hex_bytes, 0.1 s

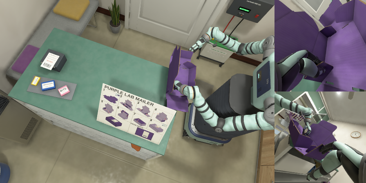R 494 1161 805, -50 79 -35, -64 -61 -46, 71, tips 13 -3 105, 18 80 106, 4 82 105. L 338 1180 518, -17 98 5, 50 13 -85, 0, tips 13 -36 103, 18 -44 106, 4 -45 104. Base. Camera 2101, 7 92 38, 100 -8 0

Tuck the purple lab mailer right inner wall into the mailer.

84186F7DC8747DE8300F17FF7F28007FE80F7FE80080C800800800800800800800FFF800800800800800800800800800800800800
